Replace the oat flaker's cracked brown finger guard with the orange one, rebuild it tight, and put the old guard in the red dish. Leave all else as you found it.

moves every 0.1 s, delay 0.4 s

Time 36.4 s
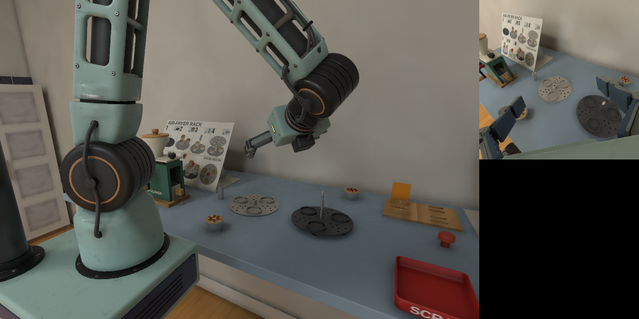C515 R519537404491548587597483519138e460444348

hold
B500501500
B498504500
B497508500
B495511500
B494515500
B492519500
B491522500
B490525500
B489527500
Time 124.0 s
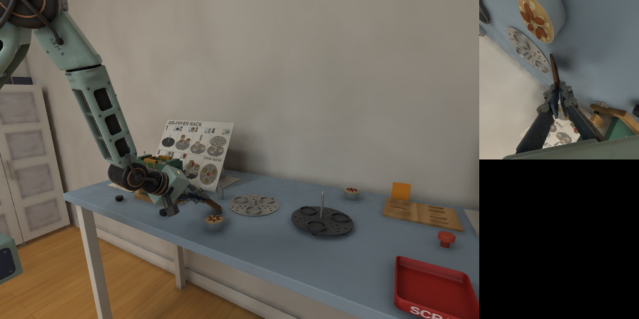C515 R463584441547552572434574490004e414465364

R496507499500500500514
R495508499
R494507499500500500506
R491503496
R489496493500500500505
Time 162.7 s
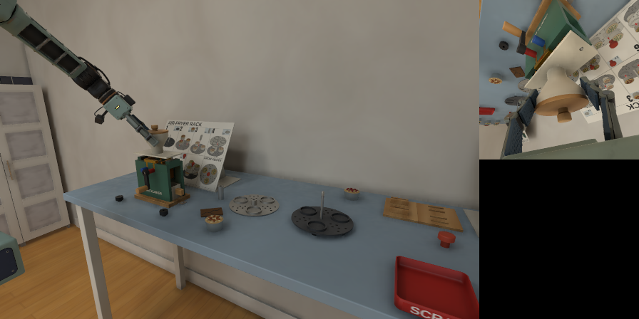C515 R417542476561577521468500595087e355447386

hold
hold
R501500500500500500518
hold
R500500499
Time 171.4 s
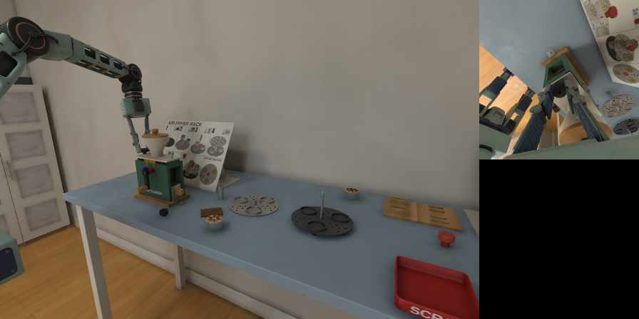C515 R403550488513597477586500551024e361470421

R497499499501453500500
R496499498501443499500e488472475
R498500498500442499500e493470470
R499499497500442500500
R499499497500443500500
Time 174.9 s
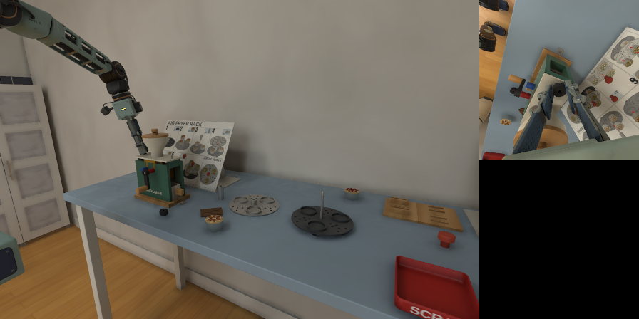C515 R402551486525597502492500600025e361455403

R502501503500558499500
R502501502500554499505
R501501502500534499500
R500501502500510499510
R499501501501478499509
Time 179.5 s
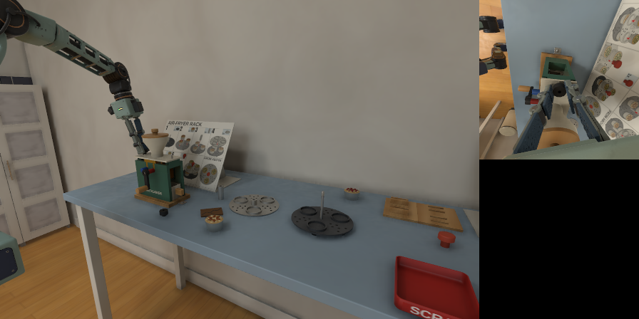C515 R402551487525597493525501597025e360460411

R502501502500534499500
R500501502501508499510
R499501501501477499509
R498500498501453499500
R497499498501443500500
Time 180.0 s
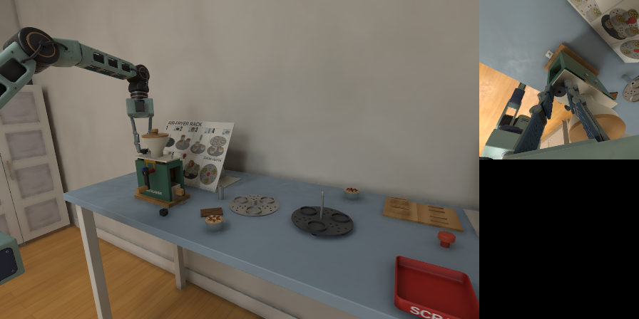C515 R403551488505596474597501522025e364476427

R497499497500441500500
R499500497500442500500
R499500497501441500500
R499499496501441500500
R500499496500446500494
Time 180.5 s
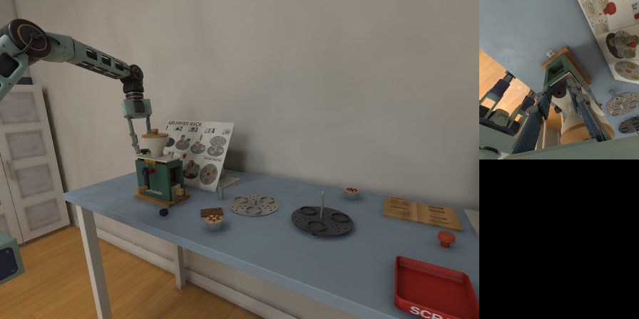C515 R403551488516597480576501565034e360469421

R500499498500466500500
R500499500500491500484
R500500502500523500500
R500500503499547500500
R500500504499558500500
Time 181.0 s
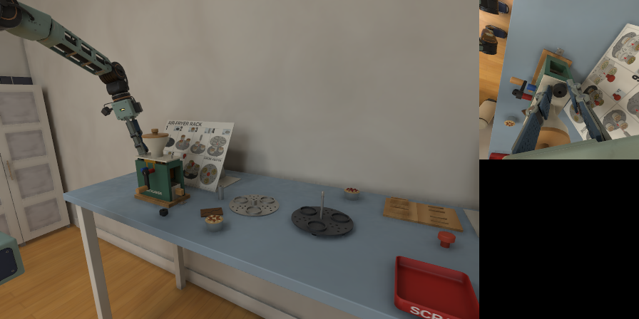C515 R402551486525597505478500598033e361455403

R501501503500559500500e502525534
R502501503501559500500
R502501503500558499490
R503501503500559499500
R502501503500553499505
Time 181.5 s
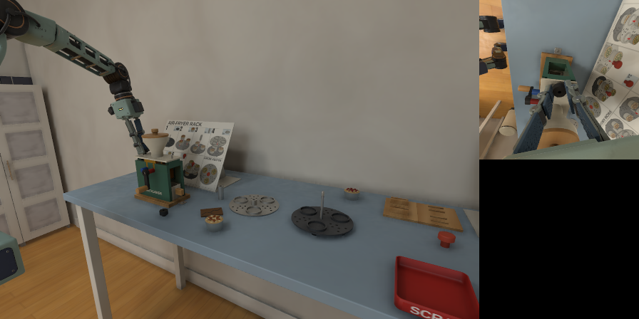C515 R402551487525597492525501597025e359461411

R502501502500534499500
R500501502501509499510
R499501501501478499509
R498500499501453500500
R497499498501442500500
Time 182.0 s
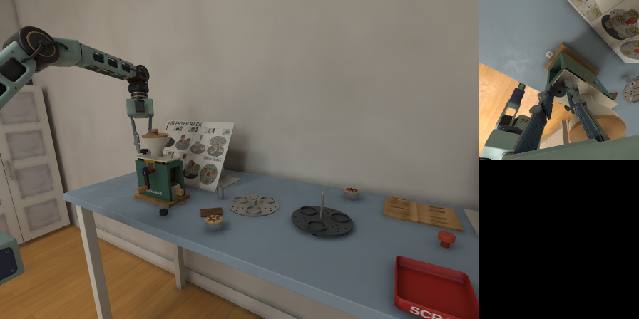C515 R403551488505596474597501523025e365475426

R498499497501442499500
R498499497500441500500
R498498496500442500500
R500499496500441500500
R500499496501445500494
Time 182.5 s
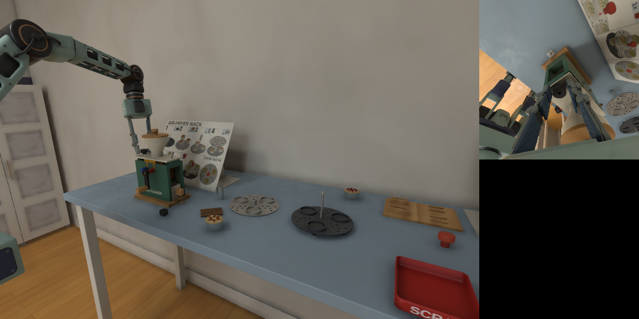C515 R403551488516597480577501564034e361469421

R500500498500466500500
R500500500500492500485
R500500502499523501500
R500500503499547501500
R501501503499557500500
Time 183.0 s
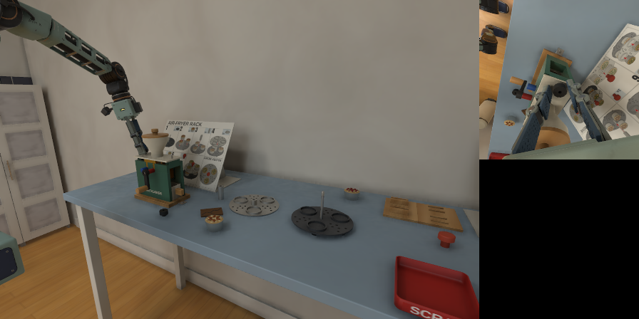C515 R402551486525597506477500597033e361455402

R501501503501559499500
R502501503500559499500
R502501503500558499490
R503501503500558499500
R503501503500555499505
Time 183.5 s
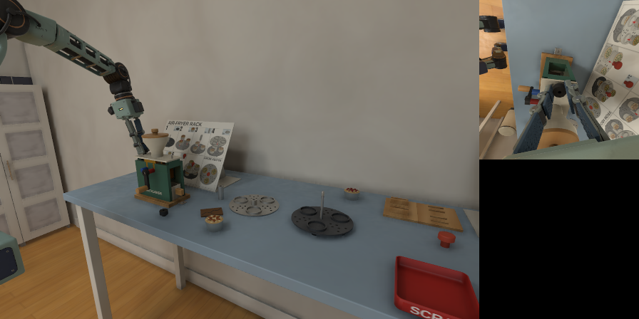C515 R402551487524597493524501597025e360460411

R502501502500534499500
R500501502501510499510
R499501501501478499509
R497499499501453500500
R497499498501443500500
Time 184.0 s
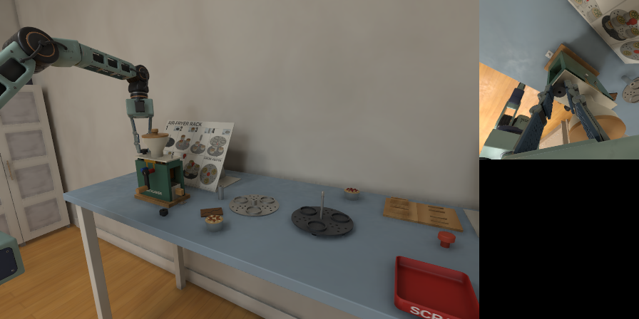C515 R403551488505596474597501524025e364475427

R498499497501443499500
R498499497500442499500
R498499496500442500500
R499500496500441500500
R501499496500445500494
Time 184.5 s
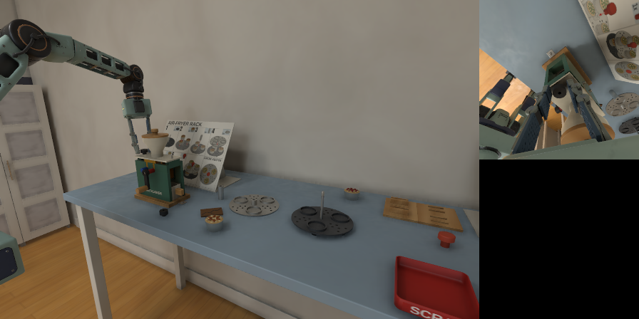C515 R403551488516597480576501565035e360469421

R500499498500466500500
R500500500500492501489
R500500502500523501500
R500500503500547500500
R501501503499557500500e498523534
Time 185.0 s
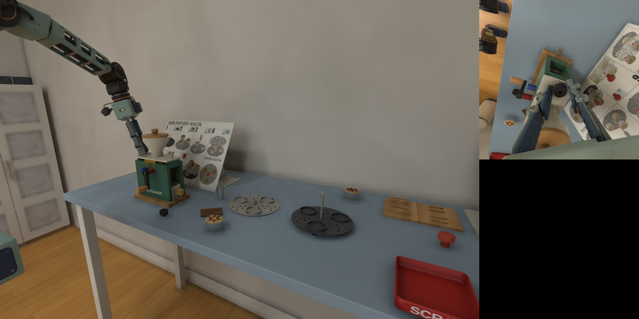C515 R402551486526597506477500597028e360455403

R501501504500558500500
R502501503500558500500
R503501503500559499490
R503501503500559499500
R503501503500555499505
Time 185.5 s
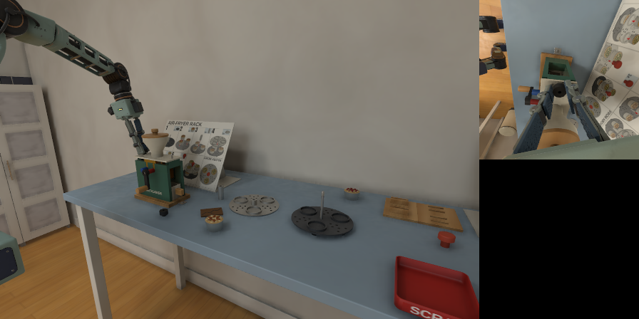C515 R402551487525597493525501597025e359460411

R502501502500534499500
R500501502500509499510
R499501501501478499509
R498500499501454500500
R496499497501444500500
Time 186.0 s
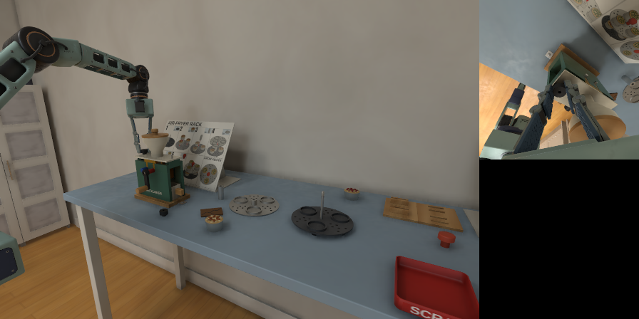C515 R403551488505596474597501523025e364475426

R497499497501441500500
R498499497501441500500
R500499497500443499500
R500499496500442500500
R500499496500446500497
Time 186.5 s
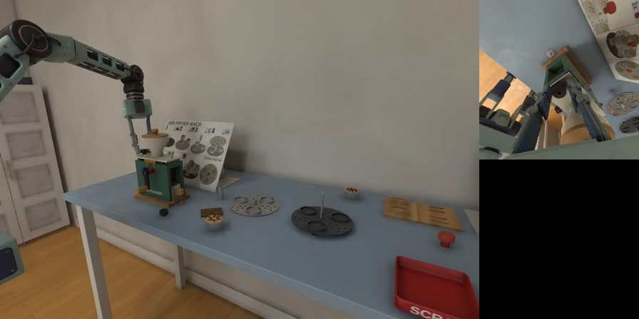C515 R403551488516597480577501564034e361469421

R500499498500466500500
R500500500500488500500
hold
hold
hold
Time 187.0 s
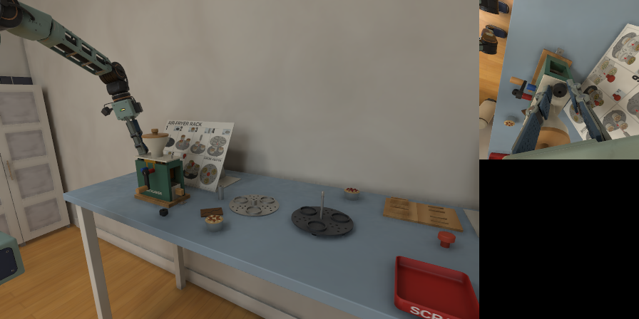C515 R402551486525597506477500597033e361455403

hold
hold
R499500501500524501486
R499501503500549501500
R500502505499557500500
R501502503499558500500
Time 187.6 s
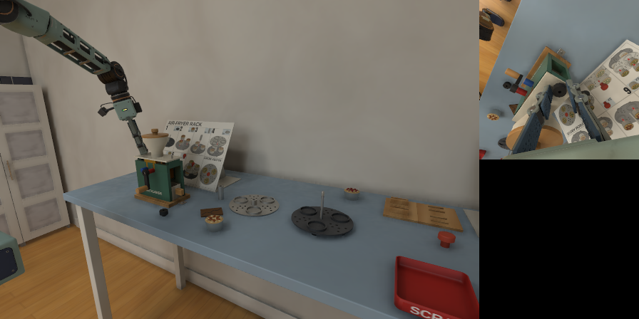C515 R402551486525597508467500594031e362454401

R502502503500558499500
R502502502500559499500
R503502502500559499490
R503502501500555499505
R502502500500534499500
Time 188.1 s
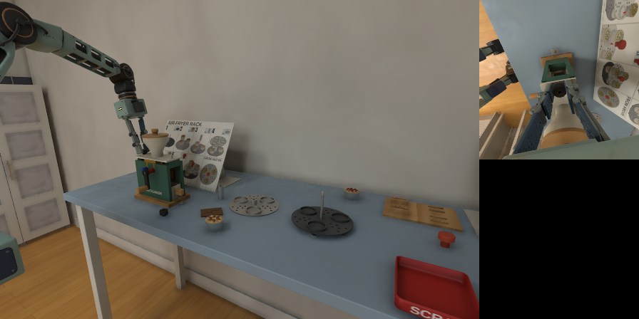C515 R402551487521597485555501584025e359463415

R500502500500509499510
R498502499501478500509
R497500499501453500500
R497500499501442499500
R497500499500441499500
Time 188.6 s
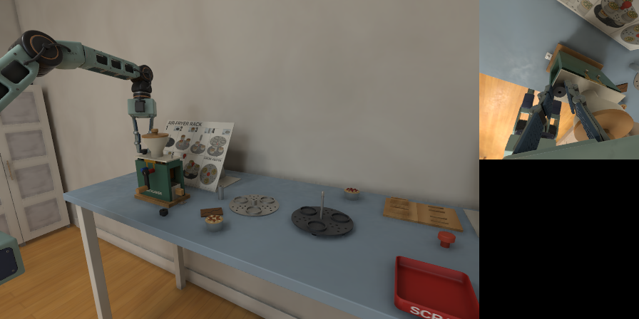C515 R404551488503597474599501513027e365476427

R498500497500441500500
R498500497500441500500
R500499497501442500500
R501499497501446500494
R501499497500466500500
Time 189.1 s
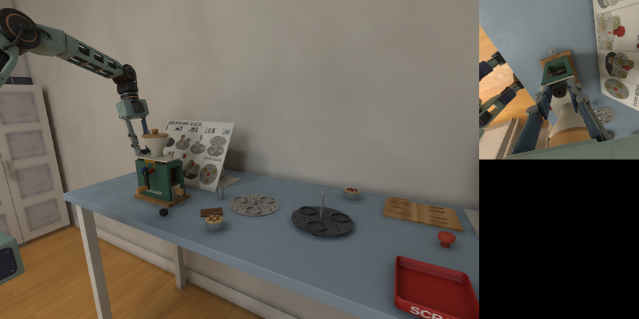C515 R402552487522597487550500586034e359466418

R500500499500491500486
R500501502499523500500
R500501503499547501500
R501501503500557501500
R501501503500558500500
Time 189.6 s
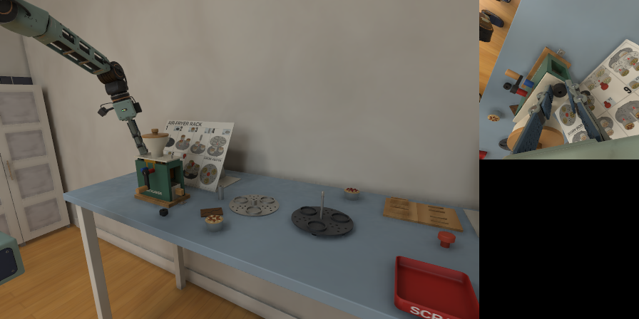C515 R402551486524597509467500595027e361454401

R502501503500559500500e506528533
R502501502500559499490
R503501502500560499500
R503501501500555500505
R501501501500535500500
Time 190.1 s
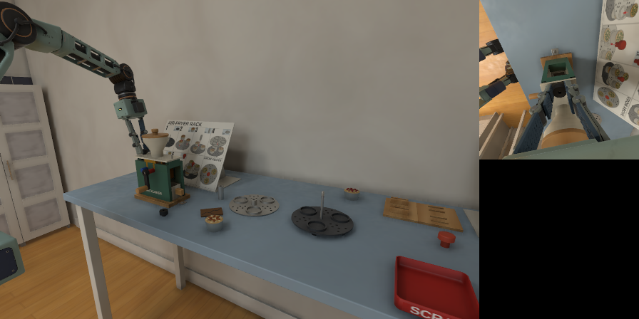C515 R402551487521597485554501584025e359463415

R500501500500510500510
R498501500500478499509
R497500499500454499500
R496500499500443500500
R498500498501441500500
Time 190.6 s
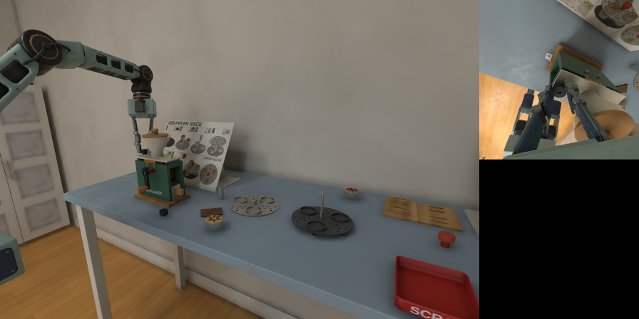C515 R403551488503597475599501514027e365476427

R498500497501442500500
R498500497500441500500
R499500497500442500500
R501500497500447500494
R501499498500465500500
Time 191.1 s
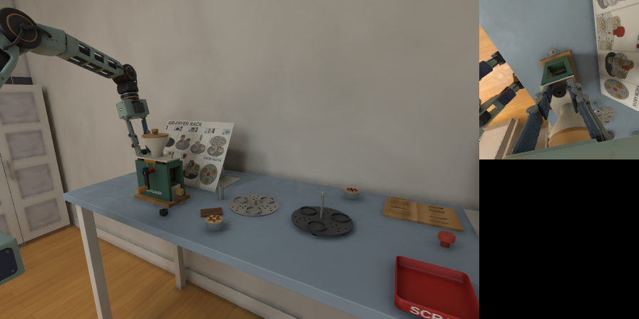C515 R403552487522597487551500586034e359466417

R500499500500490500483
R500500502500523500500
R500501503500547501500
R500501503499558501500
R501501503500559500500
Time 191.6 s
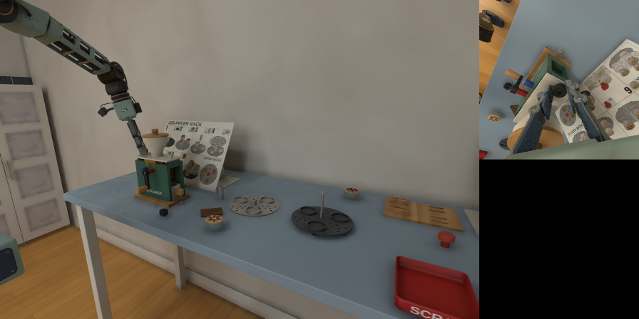C515 R402551486524597508467500595027e361454401

R501501503500558499500
R502501503500559499490
R502501502500558500500
R502501502500554500505
R501501501500535500500
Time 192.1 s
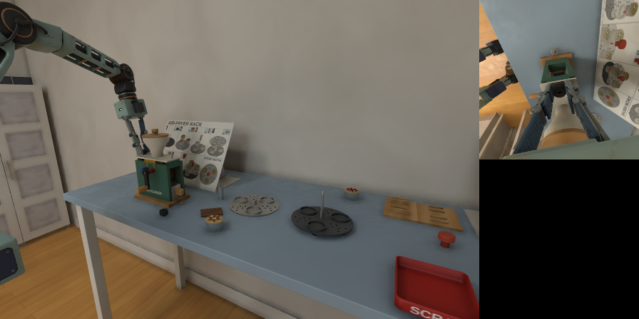C515 R402551487521597485555501584025e359463415

R500501501500509500510
R498501500500478500509
R498500499500453499500
R496501499501443499500
R496500498501441500500
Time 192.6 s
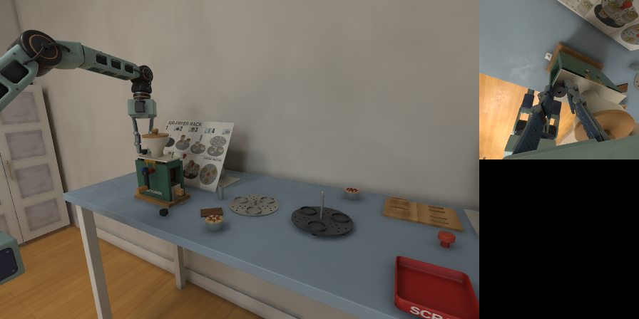C515 R403551488503597474599501513027e364476427

R498500497500441500500
R499500497500441500500
R500500497500441500500
R501500496500445500494
R500500498500466500500
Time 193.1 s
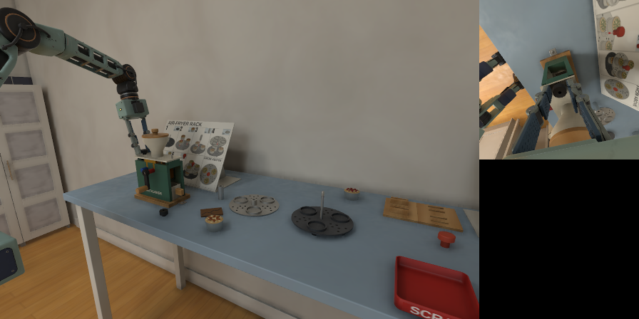C515 R402552487522597487551500586034e359466418

R500500500500492500484
R500500502500522500500
R500500503500547501500
R500501503499557501500e498522534
R501501503500558500500
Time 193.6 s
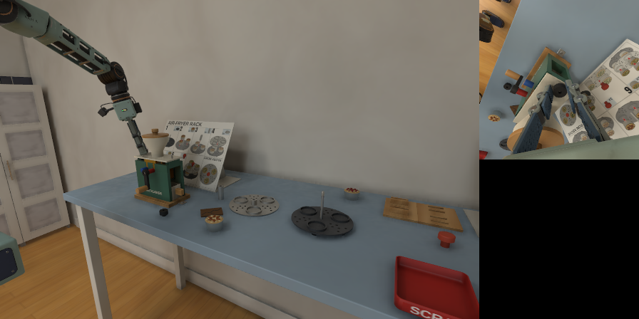C515 R402552486524597508468500595027e361454401

R501501503500560500500
R502501503499560500490
R502501502499558499500
R502501501500554499505
R501501501500534499500
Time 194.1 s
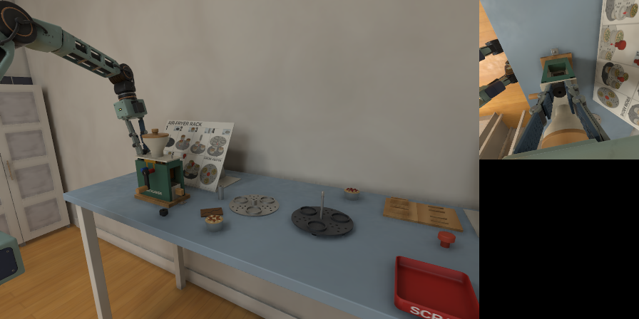C515 R402551487521597486555501584025e359463414

R500501501500510499510
R498501500500478500509
R497501499501454500500
R496501499501442500500
R496501498500441500500
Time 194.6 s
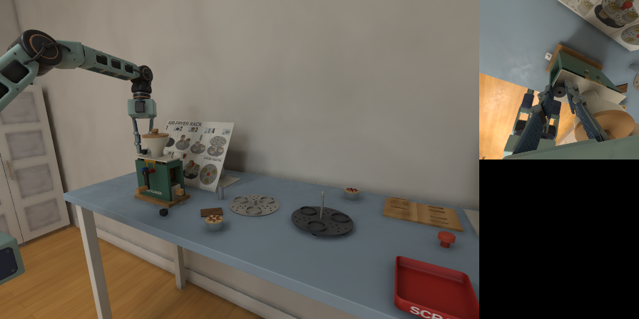C515 R404552488503597474599501514027e365476427

R498500498500441500500
R498500497500440500500
R499500497501440500500
R500500496501445500497
R501500498500465500500
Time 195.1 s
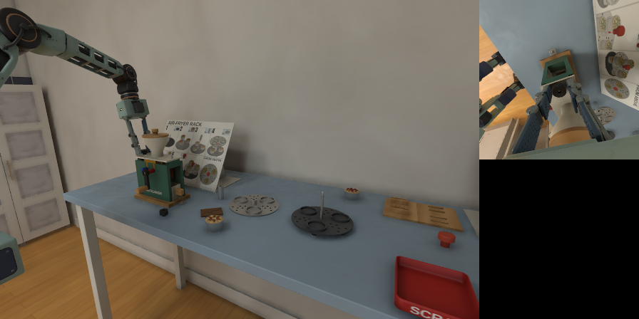C515 R403552487522597487552500586034e359466418

R500500500500486500500
hold
hold
hold
hold
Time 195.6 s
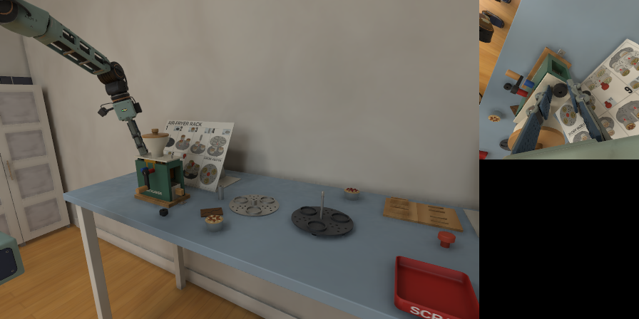C515 R402552486524597509467500594034e361454401

hold
R500500501499525500487
R500500503499550500500
R502501504499560499500
R502501503500560499500
R503501502501559499500
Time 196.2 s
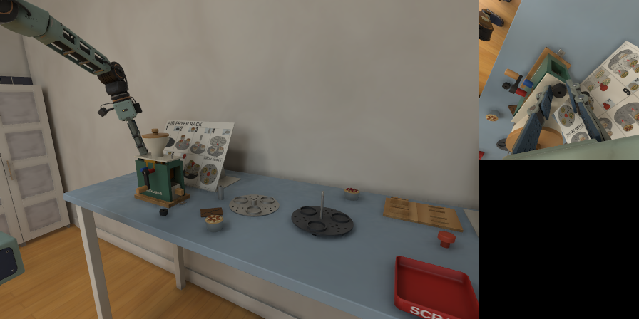C515 R402552486524597509466500594031e361454401

R503501502500559499500
R504501501500558499490
R504501501500554499505
R502501500500535499500
R501501500500509499510
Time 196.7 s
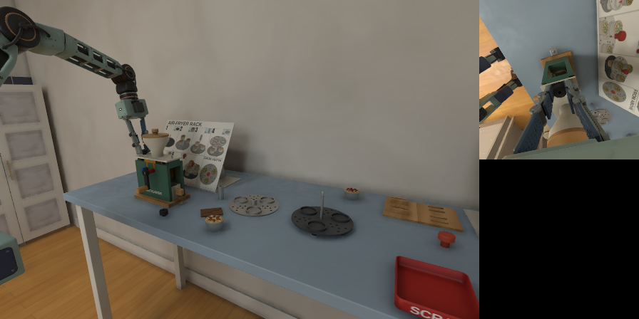C515 R402551488519597483565501576025e359467419

R499501499500478499509
R498501499501454499500
R496501499501443500500
R496501498500440500500
R497501497500440500500
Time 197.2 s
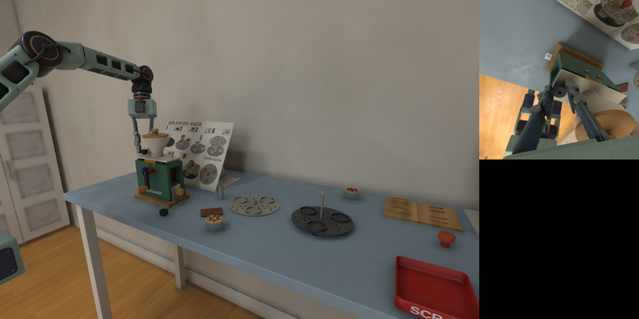C515 R403552488503596474599501514030e364476427

R498500497500441500500
R501501496500441500500
R501500497500445500494
R501500498500466500500
R500500500500491500486
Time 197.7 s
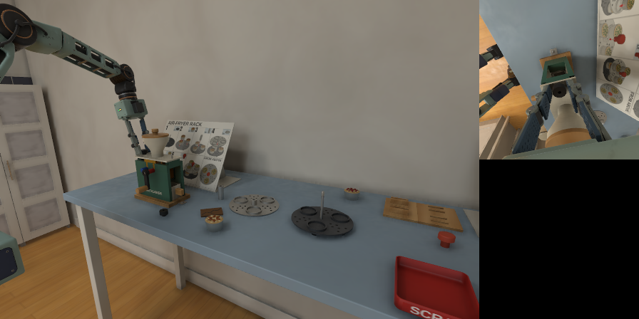C515 R402552487523597490542500591034e358463414

R500500502499522500500
R500500503499547500500
R501501503500557500500
R501501503501554500500
R501501502501535500500
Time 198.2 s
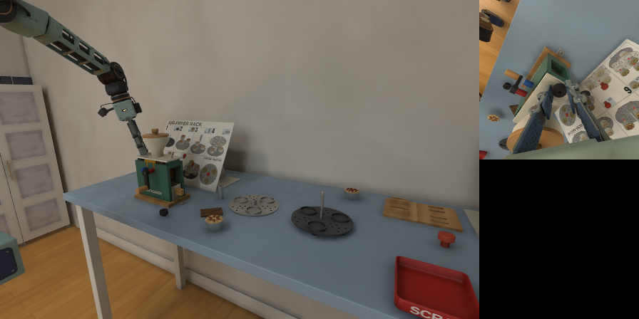C515 R402552486525597508469500595027e361454401

R500501501501513499490
R500501500
hold
hold
R500501500500501500500
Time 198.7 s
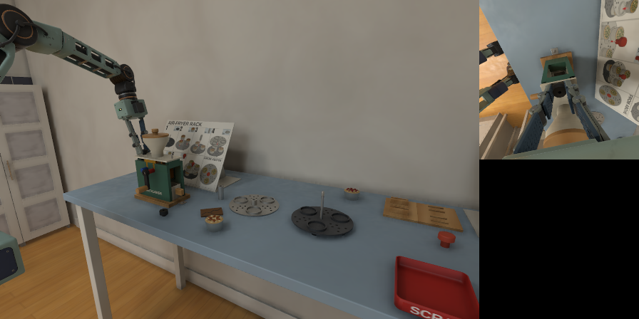C515 R402552487522597486550501587025e358464416

hold
hold
R501501501500522500500
R502501502500540500500
R501501501500530500500
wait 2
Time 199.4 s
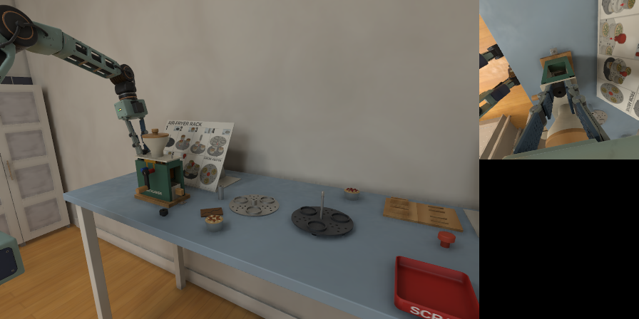C515 R402552487522596485556500583025e358465417

hold
R501501501500524500500
R502501501500541500500
R502501501500530500490
R501501499500512500500
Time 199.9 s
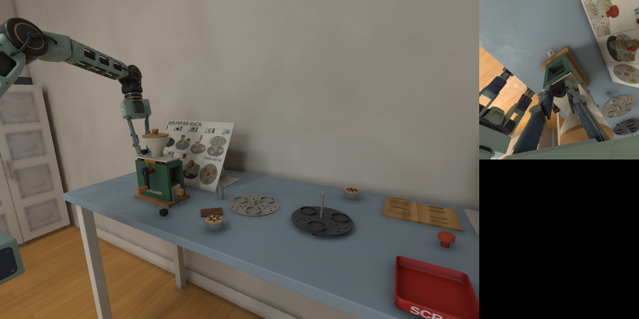C515 R403552488516596479580500561025e360470422

hold
hold
hold
hold
R500501500500500500510
